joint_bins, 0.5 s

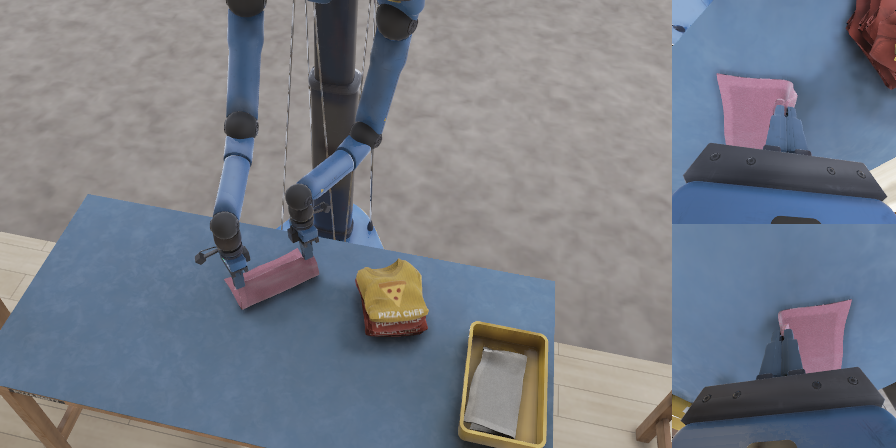R joints -9 35 48 6 -74 -125, 653 -105 111, 13 12 -98, -72 -66 -18, 4. L joints -25 12 83 -9 -92 -23, 501 62 110, 12 12 -98, 72 67 17, 3. Torso joints 798. Base. Camera 1659 400 1691, -63 -14 -77, -23 97 1

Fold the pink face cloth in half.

136 107 151 132 129 119 7 112 122 123 123 138 146 9 128 128 128 128
